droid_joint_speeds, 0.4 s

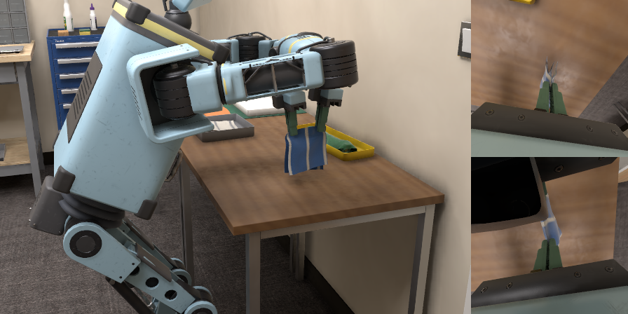R joints 128 19 -97 113 -90 83 -89, 429 -24 932, 13 1 -99, 6 -100 0, 2. L joints 117 6 -85 74 -85 97 72, 516 -19 932, -13 -1 -99, 5 -100 0, 4. Torso joints 390. Base. Camera -159 -1381 1381, 28 90 -34, 95 -30 -1

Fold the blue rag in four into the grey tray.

[0.00, 0.00, 0.00, 0.00, 0.00, 0.00, 0.00, 0.98, 0.00, 0.00, 0.00, 0.00, 0.00, 0.00, 0.00, 0.99, 0.000, -0.020, 0.097, 0.000]
